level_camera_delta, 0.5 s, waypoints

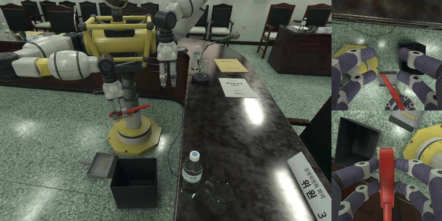R -306 682 905, 4 100 1, -39 1 92, 30, tips 29 -27 234, 29 28 233, -29 28 234, -29 -27 234. L 24 477 958, 7 100 0, -7 0 -100, 50, tips 30 38 235, 29 -38 234, -29 -38 235, -29 38 235. Camera 1359, 0 59 81, 100 -1 0

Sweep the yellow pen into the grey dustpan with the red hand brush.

R577411542501533500485t500517493i500474490m500474489r500526490 L500500501500500500501t500500500i500500500m500500500r500501500
